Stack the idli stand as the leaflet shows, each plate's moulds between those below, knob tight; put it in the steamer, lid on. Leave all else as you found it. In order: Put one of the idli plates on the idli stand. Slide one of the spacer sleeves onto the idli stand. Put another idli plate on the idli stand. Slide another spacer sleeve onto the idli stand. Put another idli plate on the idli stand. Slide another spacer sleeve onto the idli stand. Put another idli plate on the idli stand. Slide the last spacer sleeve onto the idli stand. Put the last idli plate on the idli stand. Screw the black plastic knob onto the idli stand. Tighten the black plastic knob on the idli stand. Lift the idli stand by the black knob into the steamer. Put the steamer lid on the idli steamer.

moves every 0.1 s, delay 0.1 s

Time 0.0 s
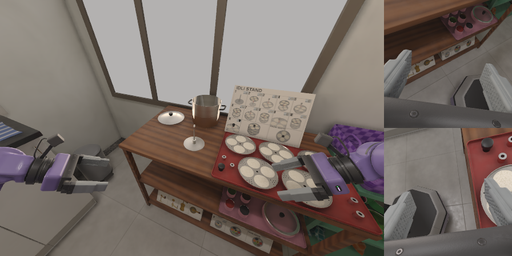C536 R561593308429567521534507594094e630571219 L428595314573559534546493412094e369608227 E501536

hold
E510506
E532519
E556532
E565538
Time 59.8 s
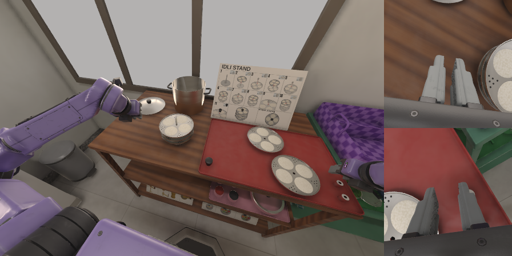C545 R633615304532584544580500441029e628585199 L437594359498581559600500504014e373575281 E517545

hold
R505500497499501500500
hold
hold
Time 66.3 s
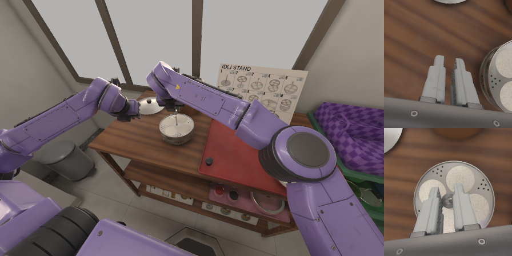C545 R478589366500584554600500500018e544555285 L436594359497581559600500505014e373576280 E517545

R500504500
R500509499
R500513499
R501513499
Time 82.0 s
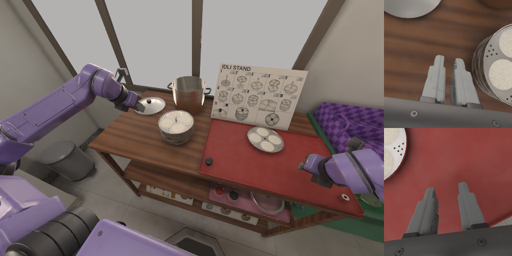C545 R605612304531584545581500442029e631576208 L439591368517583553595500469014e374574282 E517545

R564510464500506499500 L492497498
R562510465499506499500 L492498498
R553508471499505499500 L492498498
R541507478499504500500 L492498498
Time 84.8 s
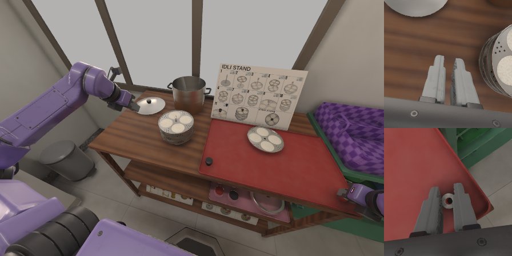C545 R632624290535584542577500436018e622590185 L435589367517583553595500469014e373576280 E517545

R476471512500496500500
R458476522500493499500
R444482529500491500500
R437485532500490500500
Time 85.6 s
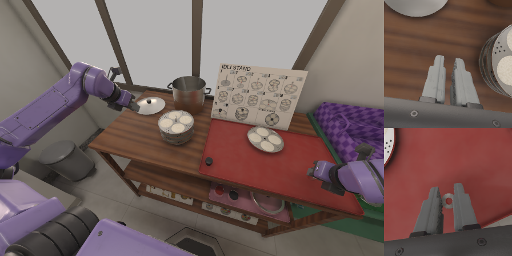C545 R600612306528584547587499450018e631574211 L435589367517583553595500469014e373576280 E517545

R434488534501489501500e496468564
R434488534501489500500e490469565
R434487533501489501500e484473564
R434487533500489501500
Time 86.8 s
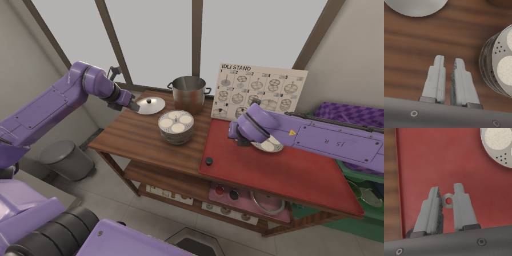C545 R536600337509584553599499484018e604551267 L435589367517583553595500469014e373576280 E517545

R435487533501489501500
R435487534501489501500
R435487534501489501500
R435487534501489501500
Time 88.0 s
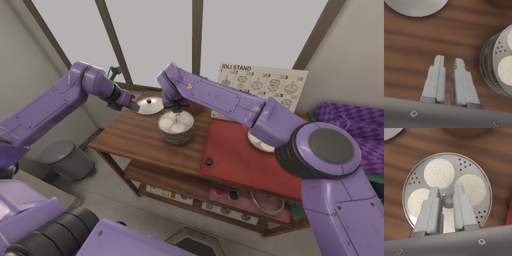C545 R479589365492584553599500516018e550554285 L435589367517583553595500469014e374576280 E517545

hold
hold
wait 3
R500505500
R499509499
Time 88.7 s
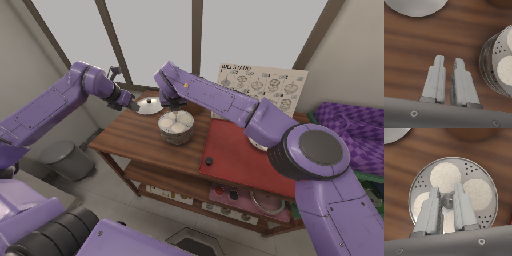C545 R478589366491584553599500517018e549554285 L435589367517583553595500469014e373576280 E517545

R499513499
R500512500
R500509500
hold
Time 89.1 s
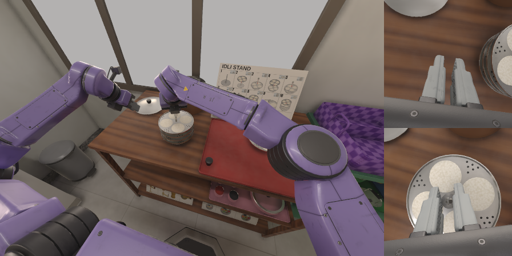C545 R478593366491584554599500517018e549555286 L435589367517583553595500469014e373576280 E517545

hold
hold
hold
R500509500
R500518500
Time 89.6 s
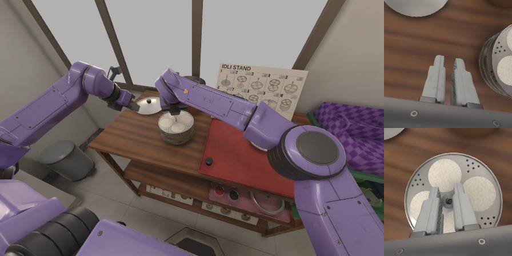C545 R478593366491584553599500517018e549556286 L435589367517583553595500469014e373576280 E517545

R501522500
R500519500500500500513
R500512500
hold
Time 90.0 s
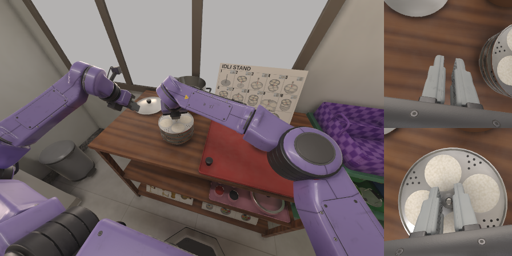C545 R478600366491584553599500517031e551559287 L435589367517583553595500469014e373576280 E517545

hold
hold
hold
R500487500 L513500500500501500500
R503475499500500500483 L528500501501503500500
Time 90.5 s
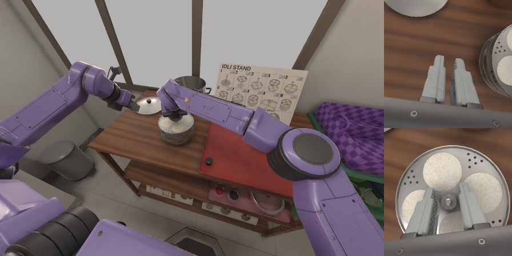C545 R478601366491584553599500517031e551559287 L435589367517583553595500469014e374575281 E517545

R516468497501503500500 L548500501501505500500
R533471494501507500500 L562500501501506499500
R550484491501511500500 L570500501501506499500
R562497489501513500500 L574501501501507499500
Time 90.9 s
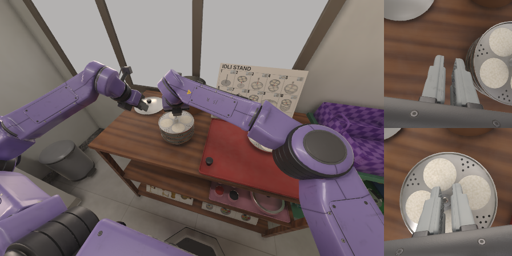C545 R484592365493584555599500513014e557553286 L450589367520583552593500465014e379566288 E517545

R568507488500515500500 L575501501501507499500
R570512487500515500500 L575501501500508499500
R571514487500516499500 L575503501500508499500
R571515486500516499500 L574506502501508499500
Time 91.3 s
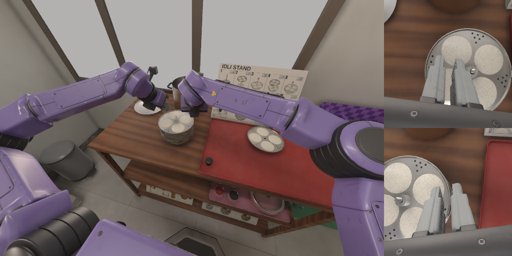C545 R505593361502583556600500497014e575551283 L473590368524583551591500458014e391554299 E517545

R571515486501516499500e549502483 L574511501501507499500
R571514486501516499500e547504481 L573514501501507499500
R571514486501516499500 L573516501501507499500
R571515486500516499500 L573517501501508498500
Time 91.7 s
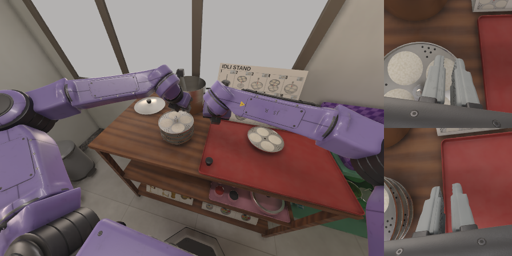C545 R528598357512582556598499480014e591552277 L497593369528582549587500451014e407549309 E517545

R570515486500516500500 L572518501501508498500
R570515485500516500500 L572518501501508498500
R570514485501516500500 L572518501501507499500
R571514485501516499500 L572518501501507499500
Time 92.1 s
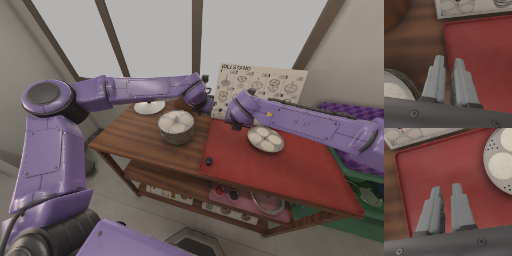C545 R550602353522582553593500463014e604553268 L520599370533582547582500443014e426549317 E517545

R570514485501516499500 L573517501502507499500
R570514485500516499500 L572517502502508499500
R569514485500515499500 L572517502502508499500
R569514486500515499500 L572517501501507499500
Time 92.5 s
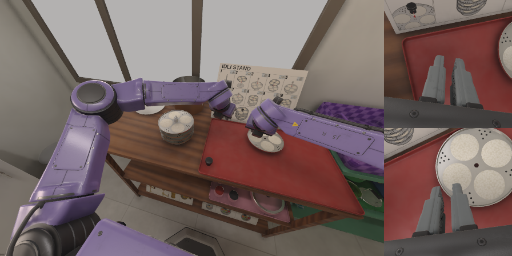C545 R573607348531581550585500447014e614556259 L544605371536581545578500437014e446553320 E517545

R568513486501515499500 L571517501501507499500
R565513486501515499500 L567517501501507498500
R555511488501513500500 L557514501501506498500
R542508491500510500500 L544510501501505498500
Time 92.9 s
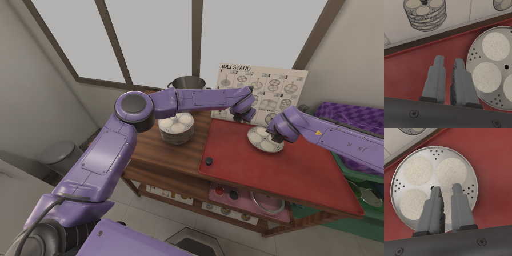C545 R595611344540580545575500434014e621559250 L566611371540581542572500431014e467561318 E517545

R525504494 L526506500
hold
L503500501
L501499501501500500500
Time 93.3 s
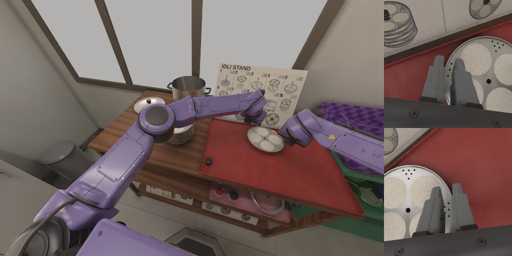C545 R604613342542580542570500429014e622560247 L575613371543580541570500429014e474565316 E517545

hold
hold
hold
R500510500 L500510501
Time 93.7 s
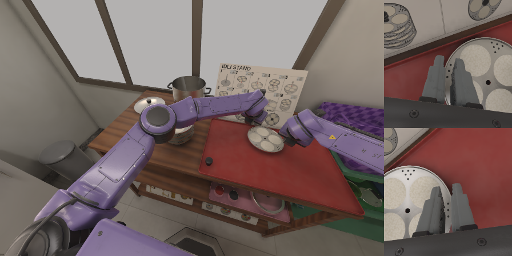C545 R604613342542580542570500429014e622560247 L575613371542580542570500429014e475565315 E517545

R500520500 L500519501
R500526500 L500525501
R500524500 L500523501
R499519500 L500519500
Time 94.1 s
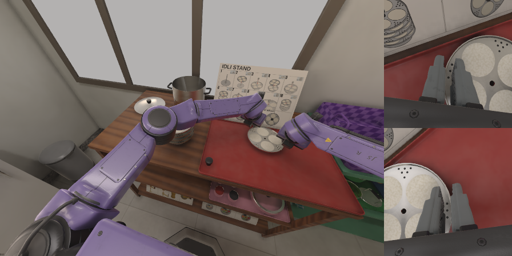C545 R604618342543580542570500429014e623563248 L575618372542580542570500429014e475568316 E517545

R499516499 L499515500
L500511500
R500506500
R500502500 L500502500
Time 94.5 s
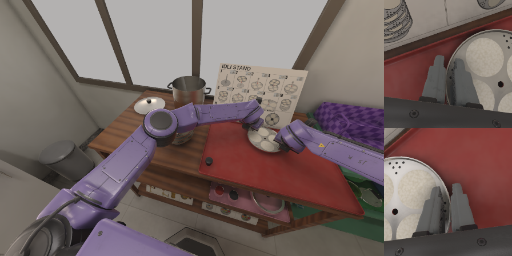C545 R604623342543580542570500429014e623564248 L575623372543580542570500429014e475570316 E517545

R500502500500500500486 L500501500500500500486
hold
hold
hold
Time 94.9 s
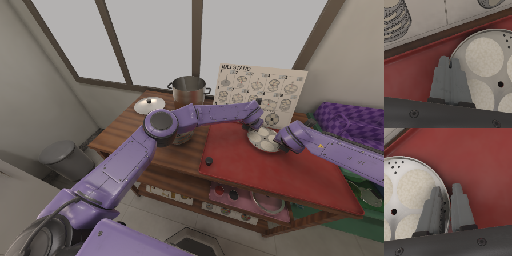C545 R604623342543580542570500429014e623564249 L576623372543580542570500429002e475570316 E517545

hold
hold
hold
hold
R500489500 L497488502
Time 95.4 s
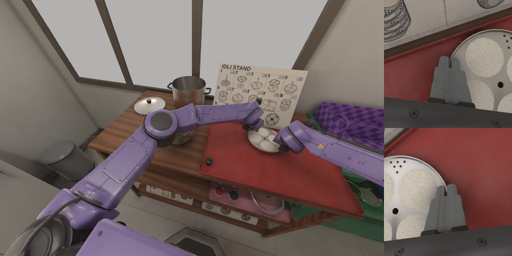C545 R604623343542580543571500429002e623564249 L576623372543580542570500429002e475570316 E517545

R496476502500500500500 L492475502500499500500
R486466508500494499500 L476465503500493500500
R474464514500487499500 L458463502500487500500
R463467521500482499500 L443467502500482501500
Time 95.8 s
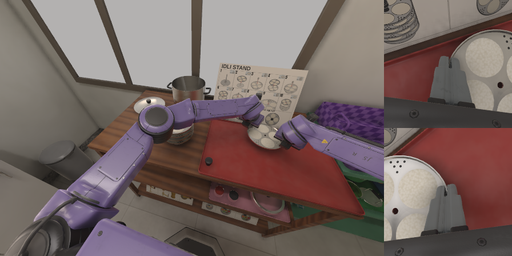C545 R599615344540580545575500433002e621561249 L570615372541580545574500433002e469563318 E517545

R457471525500479500500 L436471502500479501500
R454473528500479500500e487494520 L433474502500478501500
R452474528501478500500 L432474501500477501500
R450474528501478500500 L433474500499477501500
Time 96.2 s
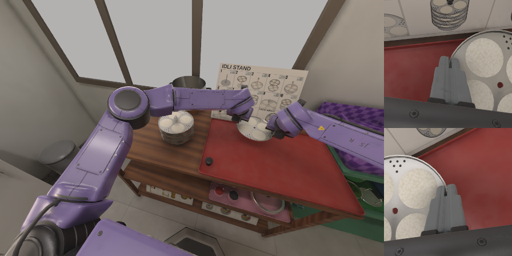C545 R587607351530581551587500450002e619558253 L553607372531579552586500450002e458554319 E517545

R449474528501478499500 L434474500499477501500
R449474529501478499500 L435475499499478501500
R448473530501478499500 L436475499499478501500
R447474530501478500500 L437475498499478501500
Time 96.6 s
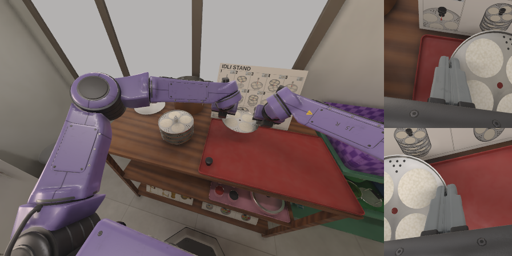C545 R568598361514580558597500476002e611556263 L529598372515579559597499476002e441543316 E517545

R446474530501478500500 L438475497499477501500
R445474530501478500500 L439475497499478501500
R444474530501478500500 L441475497499478501500
R444473530501478500500 L442475497499478501500
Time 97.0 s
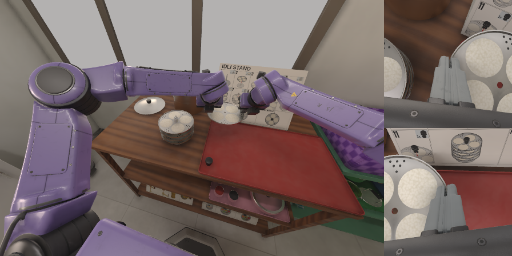C545 R552592370501581559600500498002e604555269 L512591371502580560600499498002e433538312 E517545

R444475529501478500500 L444476496499478501500
R447482528502478500500 L449483495499477501500
R452491526502479500500 L457492494499478501500
R465504522502481500500 L470505493500480501500
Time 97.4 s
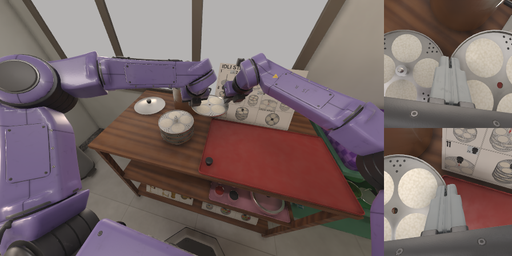C545 R534585378486581557597500524002e591554278 L494584370487580559597499523002e425534307 E517545

R479513517502485500500 L483514493500485500500
R491514510501491500500 L493514494500491500500
L499509496
hold
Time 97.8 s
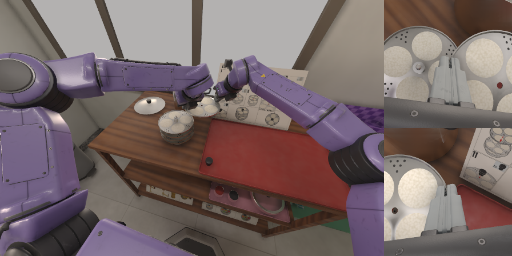C545 R525588383476580554592501540001e583559283 L488588368477580556592499540002e424533306 E517545

hold
hold
hold
R492499499 L490500496499500501500
R481499495501500500500 L479501492
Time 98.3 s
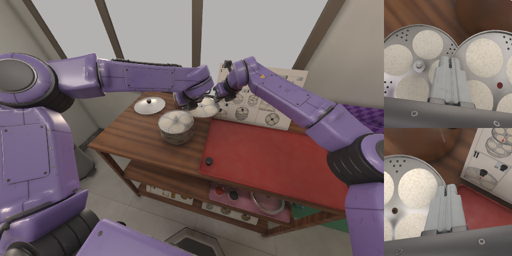C545 R525589383476580554592500540001e582559283 L488588368476580555592499540002e424533306 E517545

R467499491 L465501488
R458499488 L456501485500500500500
R453499487501500499500 L452501483
R452500487 L450501483
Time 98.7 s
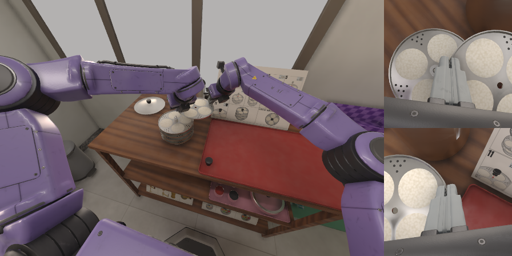C545 R516589381475580554591501541001e579558284 L479588365476580555591499540002e415533303 E517545

R454500488 L453501484
R458501489501500500500 L457502485499499501500
R469504492 L468505488
R480508495 L479509492
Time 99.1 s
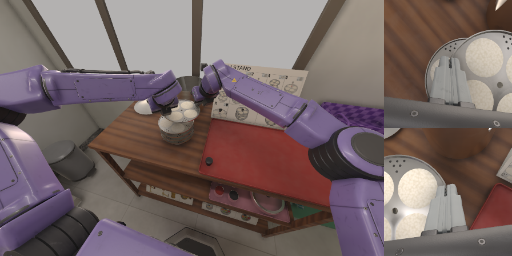C545 R501589376476581554591500541001e572556286 L464589360476580556591499541002e401537296 E517545

R491512498 L490512495499500500500
R498513500 L496514498
R501513501 L499513499
R502511501 L500511499
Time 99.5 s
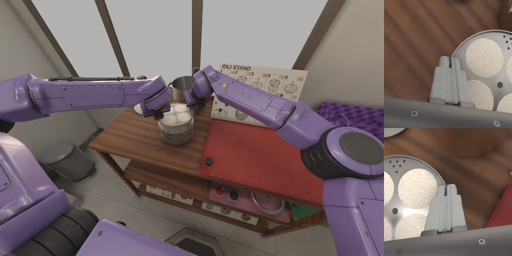C545 R495593374475580554591500542001e569558287 L458593358475580555591499542002e396540294 E517545

L500507499
L500504499
hold
hold
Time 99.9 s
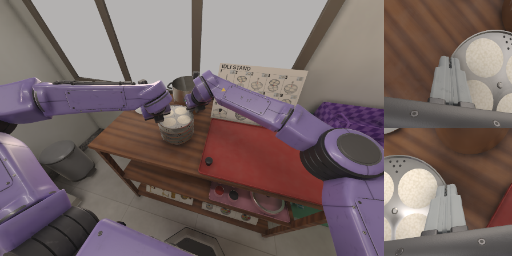C545 R495596374475580554591500542001e570559287 L458595358475580555591499542002e395541295 E517545

hold
R502501502 L500502499
R502504502 L500505499
R502506502 L500507499
R502506502501501500512 L500507499500501501512
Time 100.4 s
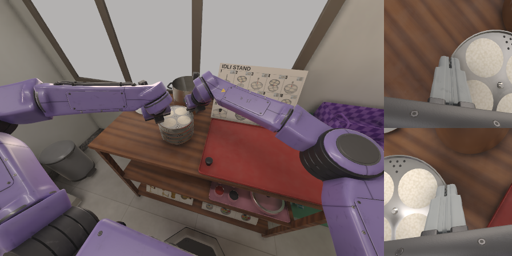C545 R495597374475580554591500542001e570559287 L458596358475580555591499542002e395541295 E517545

R502504501 L500505499
hold
hold
L500501501499500500500
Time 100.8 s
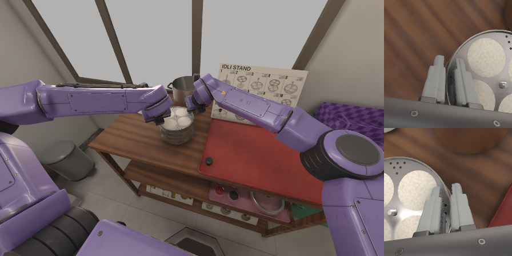C545 R496598375475580555591500541013e570560287 L458597358475580555591500541014e395542295 E517545

hold
hold
hold
R502490499499500500540 L502492499500499500538
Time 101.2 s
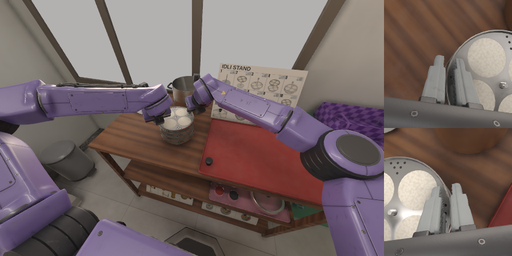C545 R496598375475580555591500541013e570560287 L458597358475580555591500541014e395542295 E517545

R507480496499501500500 L505485497499499499500
R523477488499503500500 L512482492498496497500
R540481477500505500500 L519485487496493496500
R553488470500507500500 L527490482495490494500
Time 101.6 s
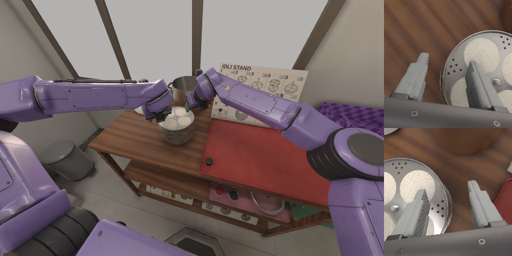C545 R502592371477580555592500539053e576556285 L461593356475582552589498545052e398539295 E517545

R559493467499508500500 L533495479493488493500
R560495466499509500500 L536499477492487492500
R560495466499509499500 L537501475492486491500
R560495465499509499500e550498465 L537503475492486491500
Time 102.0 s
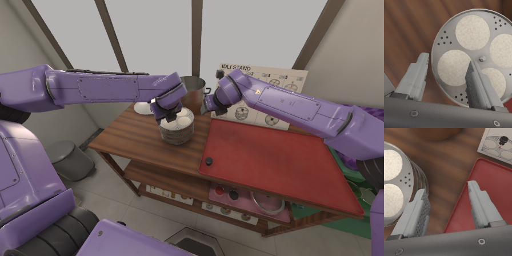C545 R520589361482580557595500530053e594553276 L472592349476587542582495557052e406535299 E517545

R561495465498509499500 L537504475492486491500
R561495465498508500500 L538507475492486491500
R561495466498508500500 L538510476492486491500
R561495465499509500500 L538513475492486491500
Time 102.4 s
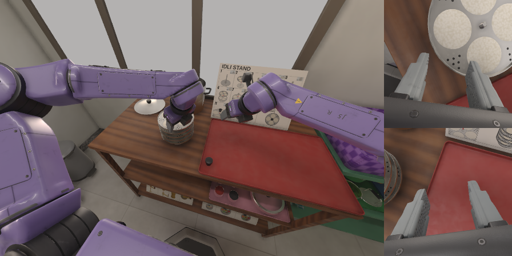C545 R540588350487580558598500521053e609553263 L484594341479593531571493570052e415535304 E517545

R561495465499509499500 L537515476492486491500
R561496465499509499500 L534518477492486491500
R560495465499508499500 L532521479492487491500
R560495465498509500500 L530524480492487491500
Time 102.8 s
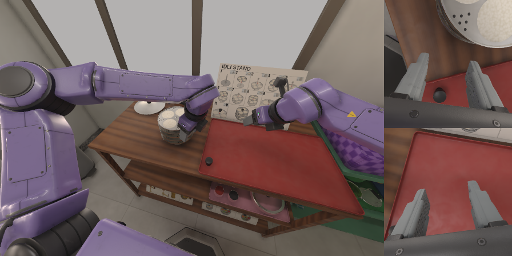C545 R557586341493581559599500512053e618555251 L495598335483596521560493580052e421537308 E517545

R560495465498509500500 L530526481492486491500
R561495465498509500500 L530527481492486491500
R561495465499509500500 L530526481492486491500
R559495466499508499500 L529524482492487492500
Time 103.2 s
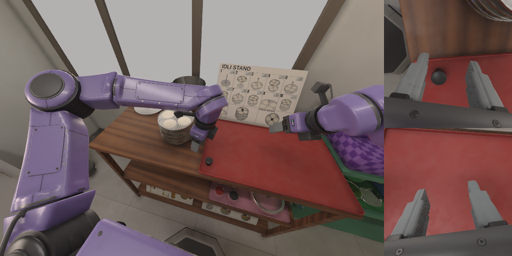C545 R579584328499581558600500501053e628560230 L506608328491599509544496589052e428544315 E517545

R556496468499508499500 L526522483493489492500
R547496473499507499500 L522519486494491493500
R536497479499506500500 L517516489496493495500
R522498487 L511510493497495497500
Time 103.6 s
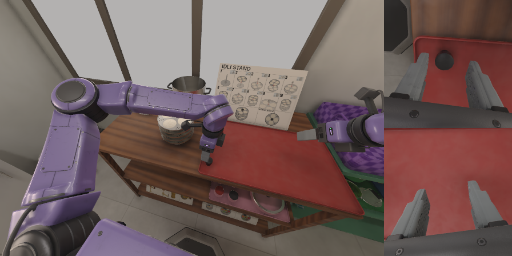C545 R595583319504581558600500494053e630566217 L514614323498600501534499594052e431550319 E517545

hold
R504500498
L500500500500500499500
hold
